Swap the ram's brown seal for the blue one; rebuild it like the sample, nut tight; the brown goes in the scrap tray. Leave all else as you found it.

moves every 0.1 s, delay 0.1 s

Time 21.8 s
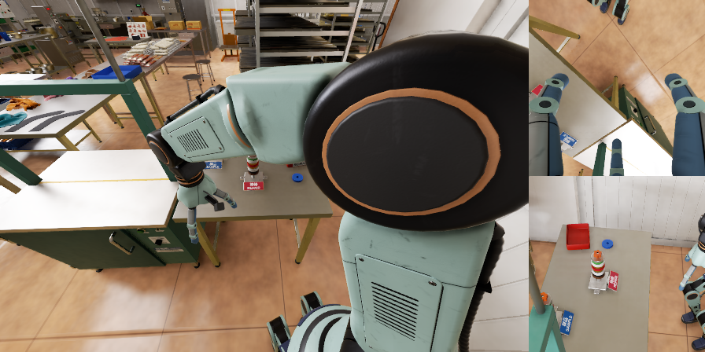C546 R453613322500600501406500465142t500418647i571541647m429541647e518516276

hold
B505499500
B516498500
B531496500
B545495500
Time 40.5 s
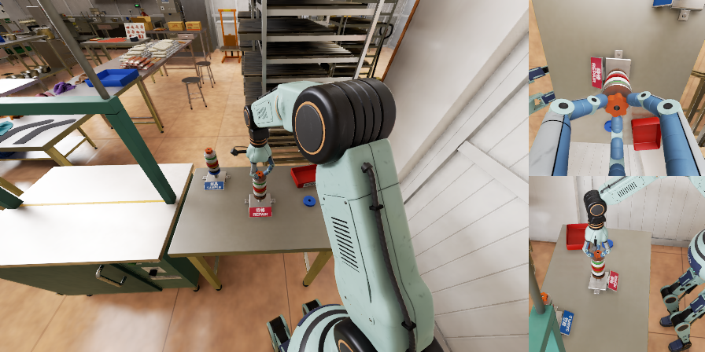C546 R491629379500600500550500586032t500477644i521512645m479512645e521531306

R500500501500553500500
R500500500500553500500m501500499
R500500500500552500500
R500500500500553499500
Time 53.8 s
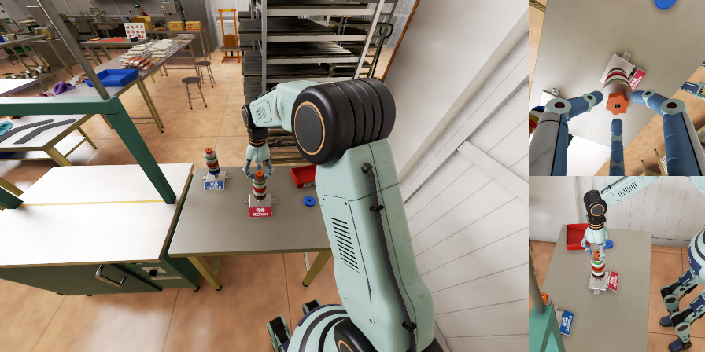C546 R491628379501600500483501401047t500469647i528516647m472516646e520531306

R500500500500552500500
R500500500500553500500
R500500500500552500500
R500500500500553499500
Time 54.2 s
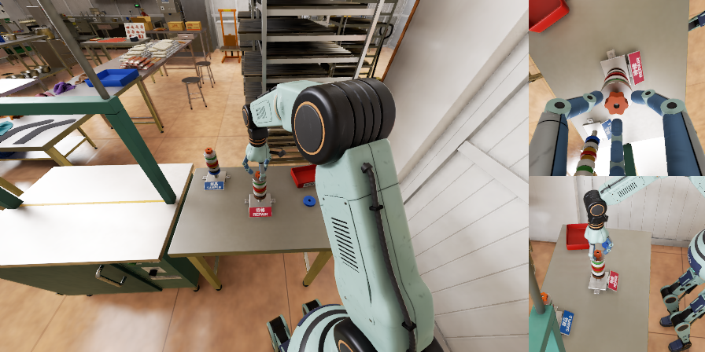C546 R491628379500600500418500442047t500469647i528516647m472516646e520531306

R500500500500553499500
R500501500501552500500
R500501500501552500500
R500500500500553500500
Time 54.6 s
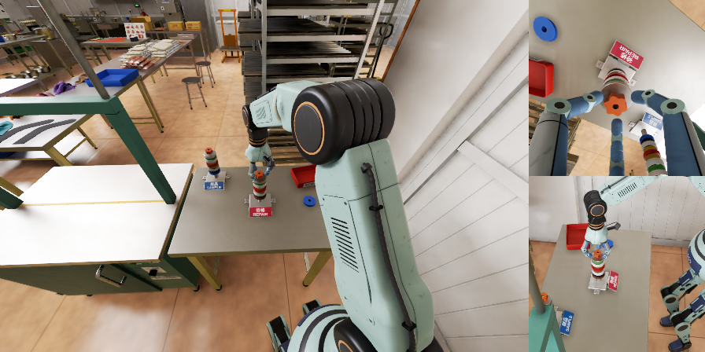C546 R491628379501600501400501508047t500469647i528516647m472516646e520531306

R500500500500552500500
R500500500500552500500
R500500500500553500500
R500501500500553500500
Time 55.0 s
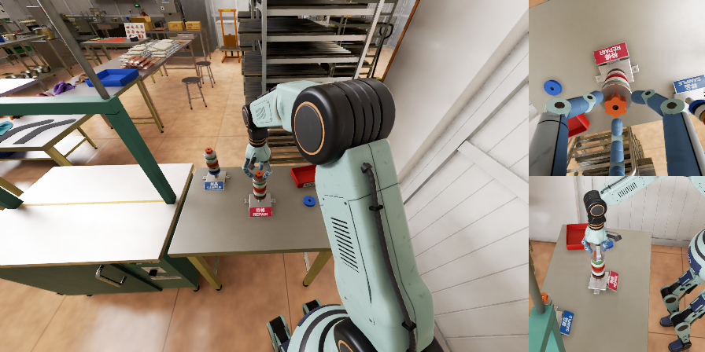C546 R491628379501600500435500576047t500469647i528516647m472516646e520531306

R500501500501552500500
R500500500501553499500
R500500500500553500500
R500500500500552500500
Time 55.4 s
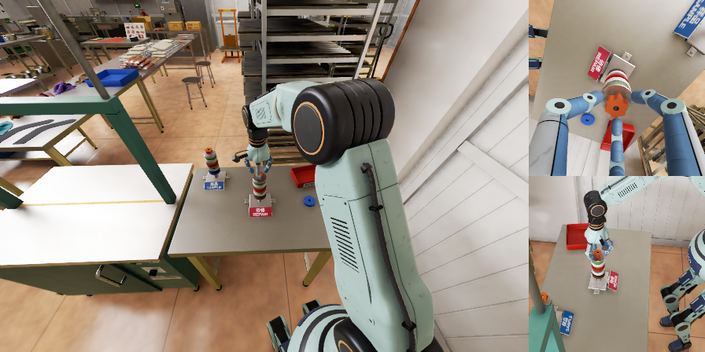C546 R491628379501600500508499600047t500469647i528516647m472516646e520531306

R500500500500553500500
R500500500501552500500
R500500500501553500500
R500500500500552500500
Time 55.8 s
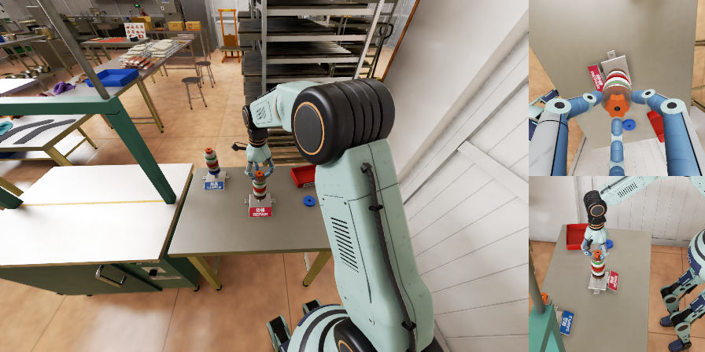C546 R491628379501600501576499565047t500469647i528516647m472516646e520531306

R500501500500552500500
R500501500500552500500
R500500500500549499500
R500500500500531499500
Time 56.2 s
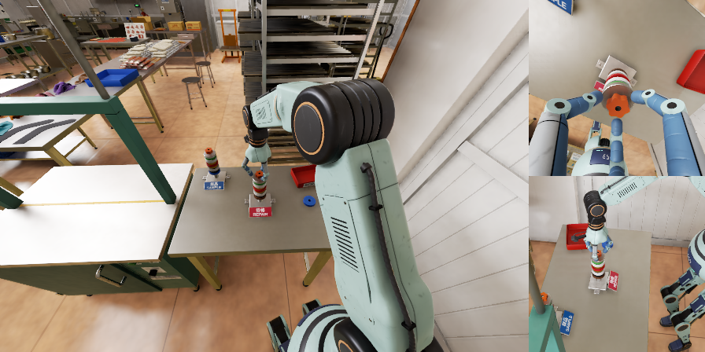C546 R491629379501600500599499484047t500469647i528516647m472516646e520531306

R500500500501511500500
hold
hold
R501502500499503500500t500506500i494497500m504497501
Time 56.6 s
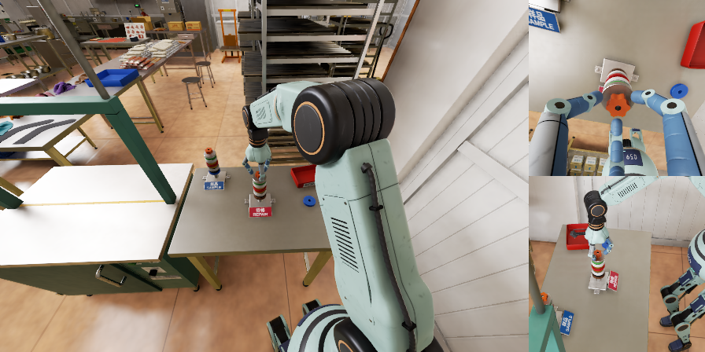C546 R491629379501600501597499474047t500469647i528516647m472516646e520531306

R501503501499506501500t500512500i489494500m510494501
R501502501t500512500i489494500m510494500
R500500500500501500500t500506500i495497500m506497500
Rt500501499i498499499m502499499
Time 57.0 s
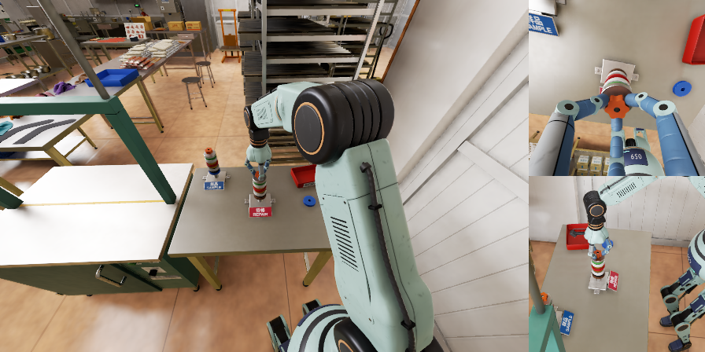C546 R491629380500600500595500469028t500479647i519511647m480512647e521532306

Rt500508496i490494495m511494495
Rt500515493i481489489m518489490
R500500500t500521489i474485483m525485484
Rt500522488i472484481m527484482
R500499500500499500500t500522488
R500499500500491500500t500523487i471483479m529483480
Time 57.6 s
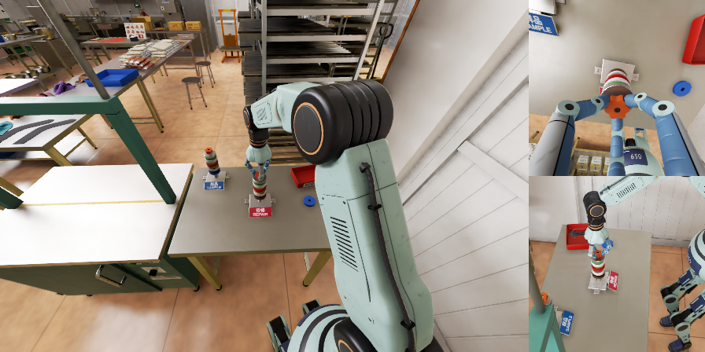C546 R491630380500600500595500469024t500481646i517510646m482511646e520532306

R500499500500480500500t500524487i470482479m529482480
R500499500500466501500
R500499500500455501500m530482479
R500499500500450500500
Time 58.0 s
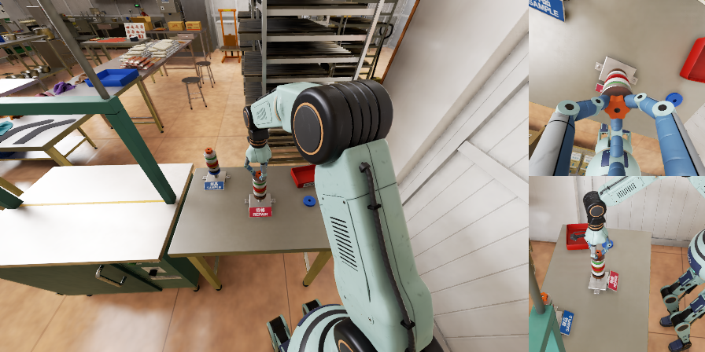C546 R491630380500600500600500498024t500481646i517511646m481510646e521532306

R500499500500449500500
R501499500500450501500
R501499500500450501500i472482480m530484480
R501499500500449500500
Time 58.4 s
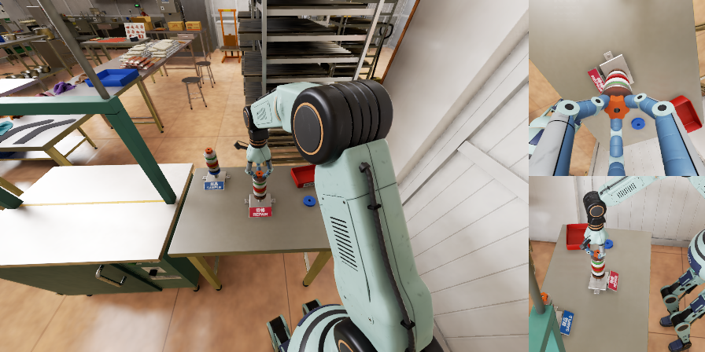C546 R491629380500600500568500573024t500481646i516510646m481510646e521532306

R501499500500450500500
R501499501500450501500
R501499501500449501500
R500499501500449501500
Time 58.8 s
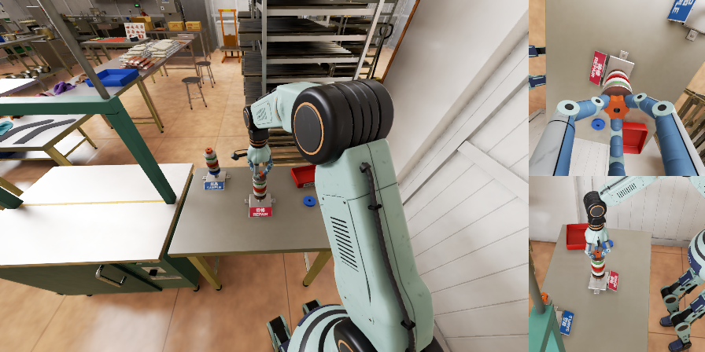C546 R491629379500600500509500600024t500480646i517510646m481510646e521532306

R500499501500454500500
R500499501500471500500
R500499501500489500500t500523487i473482480m529485481
hold
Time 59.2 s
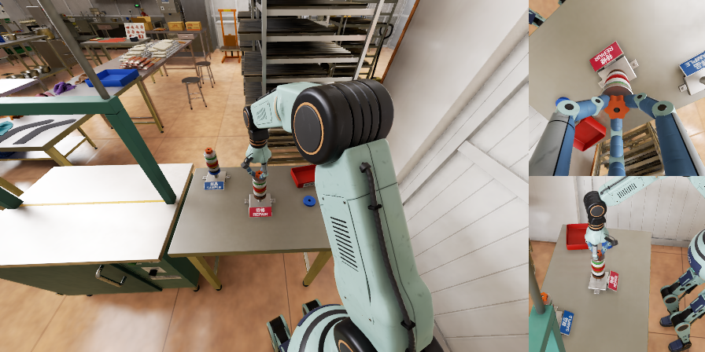C546 R491629379500600500447501585024t500480646i517510646m481510646e520532306

hold
R500499501500491500500
R500499501500479501500t500525486i472482479m530484480
R500499501500467501500
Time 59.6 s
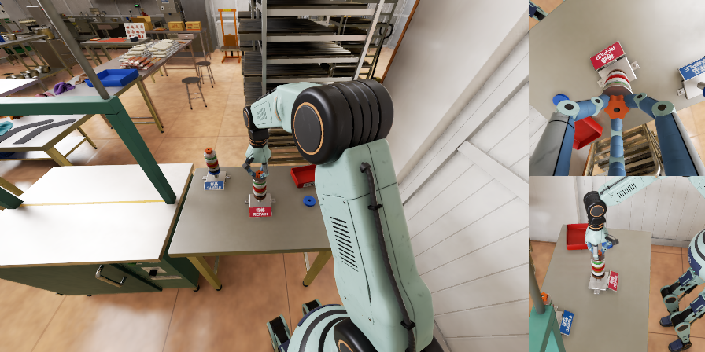C546 R491629379501600500442501582024t500480646i517510646m482510646e520532306

R500499501500457501500
R500498501500452500500
R500498501500451500500
R499498501500451501500
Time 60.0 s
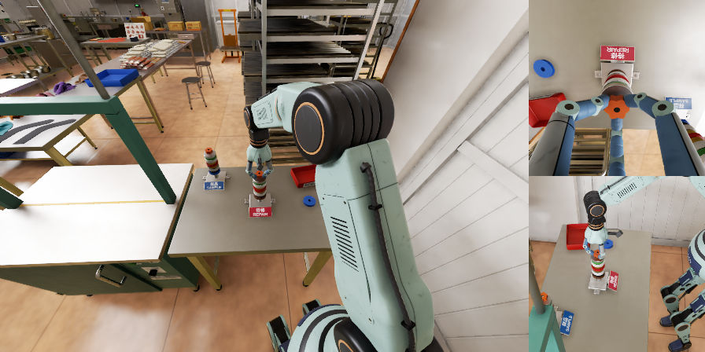C546 R491629379500600500406501535024t500480646i517510646m482510646e521532306

R499498501500451501500
R499498501500451501500
R499498501500450501500t500524487i471482480m528484481
R499498501500450501500
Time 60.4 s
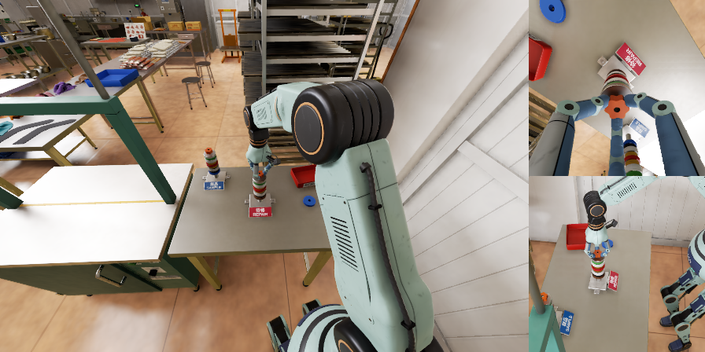C546 R491629379500600499411500455024t500480646i518510646m482510646e521532306

R499498500500451500500
R499498500500451500500
R499497500500451501500
R499497500500451501500
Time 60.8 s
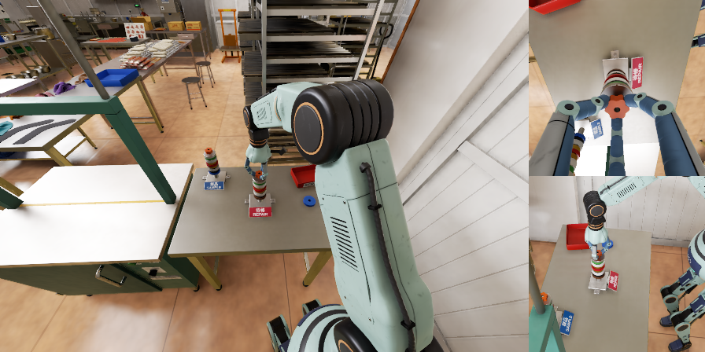C546 R491629379501600499464500407024t500480646i518510646m482510646e520532306

R499497500500454501500t500523487i472483480m527484482
R499497500500471501500
hold
R500497500500499500500
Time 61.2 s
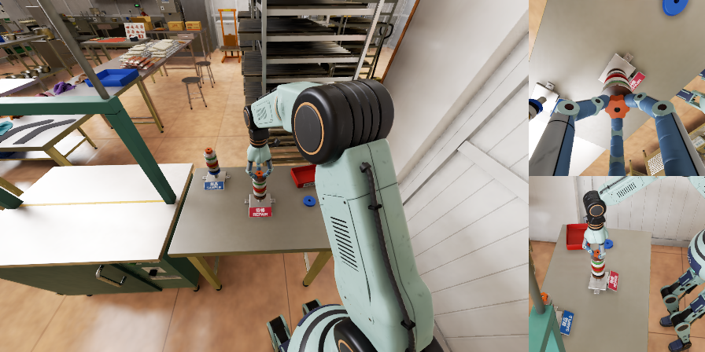C546 R491629379500600499516499401024t500481646i518510646m482511646e521532306

hold
Rt500518491i478486486m522487487
Rt500506497i492495496m508495496
R499496500t500499500i501500500m499500500
Rt500497500i503501500m498501500
Rt500495500i504502500m496502500
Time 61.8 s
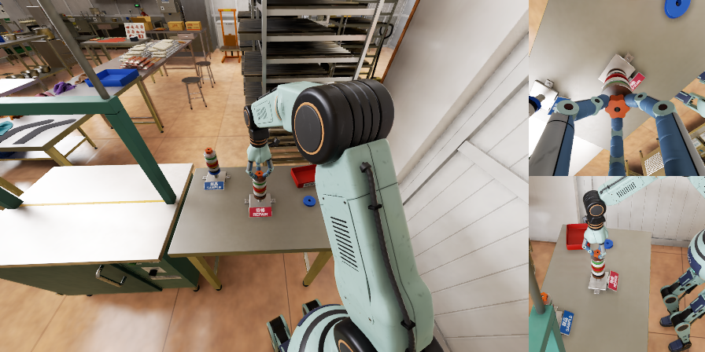C546 R491629380500600499516499401027t500479646i519511647m481511647e521532306

Rt500491500i507504499m492504499
R501501499500501500500m494503500
R501501499500507500500i504503500
R500500500500515500500i501501500
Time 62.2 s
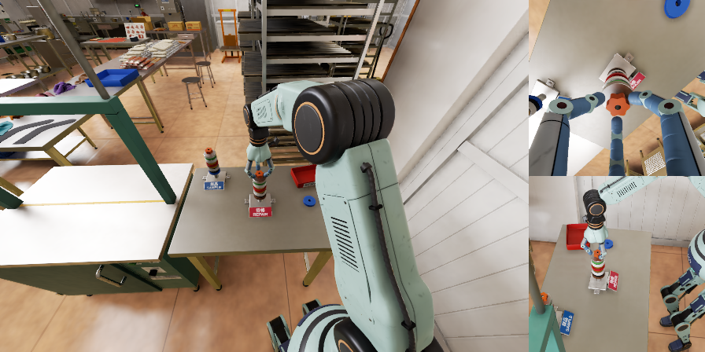C546 R491628380500600500516500401042t500471646i525514646m475514646e521531306

R500500500500530499500
R500501500500545499500
R500501500500551500500
R500500500500553500500
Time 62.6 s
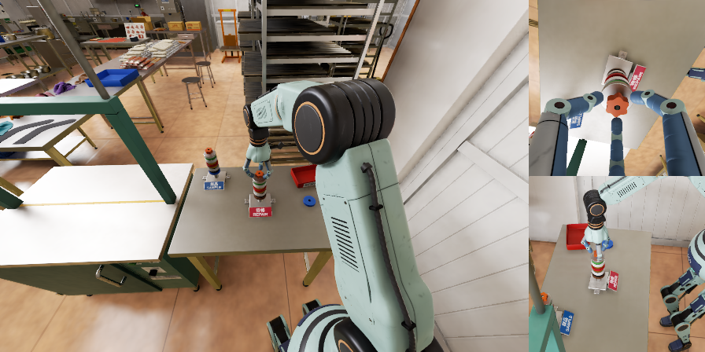C546 R491628380500600500473500404045t500470646i527515646m474515646e521531306

R500500500500553499500
R500500500500552499500
R500500500500552500500
R500500500500553500500
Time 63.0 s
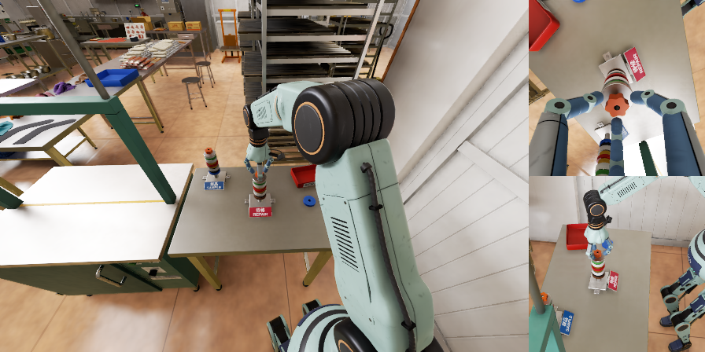C546 R491628380500600500408500460045t500470646i527515646m474515646e521531306

R500500500500552500500
R500500500500552499500
R500500500500552499500
R500500500500552500500
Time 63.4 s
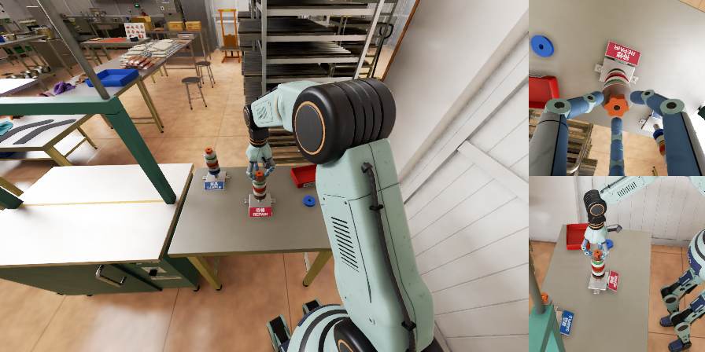C546 R491628380500600500404500527045t500470646i527515646m474515646e521531306

R500500500500553500500
R500500500500553500500
R500501500500553500500
R500500500500552500500
